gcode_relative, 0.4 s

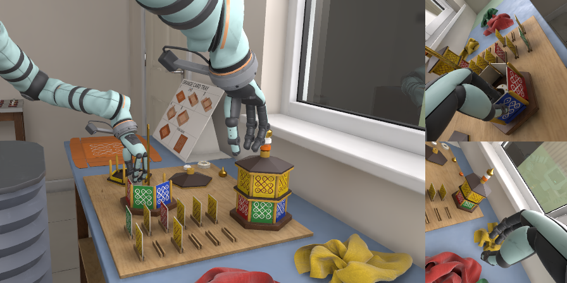R 452 -290 270, 0 0 -100, 90 43 0, 23, tips 13 21 105, 18 57 105, 3 57 105. L 389 155 74, -3 -3 -100, -47 88 -1, 2, tips 12 -30 105, 17 -44 106, 4 -46 106. Base. Camera 172 -770 415, 41 88 -25, 91 -42 3

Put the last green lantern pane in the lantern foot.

T2 G91 G1 X-21.3 Y-5.7 Z75.3 A0.1 B0.0 C1.0 S24.1
T2 M100 (thumb) -0.1 9.3 0.4
T2 M100 (index) 0.8 -8.4 -1.2
T2 M100 (middle) 0.0 -11.0 0.0
